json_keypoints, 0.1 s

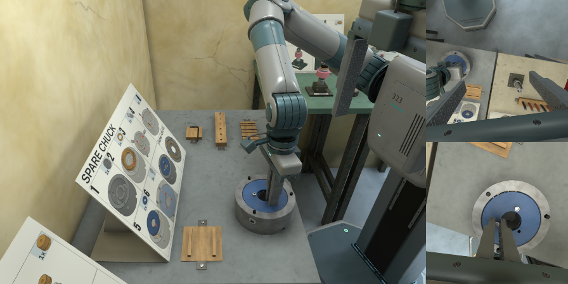R 536 22 78, 0 1 -100, -10 -100 -1, 8. L 527 222 414, 0 0 -100, 0 100 0, 128. Base. Camera 846 473 648, -25 -76 -59, -95 32 0
{"right": {"points": [536.0, 21.4, 198.4, 537.5, 36.2, 78.5, 534.7, 7.9, 78.3]}, "left": {"points": [527.2, 221.6, 533.9, 526.9, 295.6, 413.9, 527.1, 147.6, 413.9]}, "base": [0.0, 0.0, 0.000]}

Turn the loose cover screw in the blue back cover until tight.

{"right": {"points": [534.8, 21.3, 197.5, 541.7, 29.3, 77.6, 528.5, 14.2, 77.5]}, "left": {"points": [527.6, 221.7, 533.7, 527.3, 295.6, 413.6, 527.5, 147.6, 413.7]}}
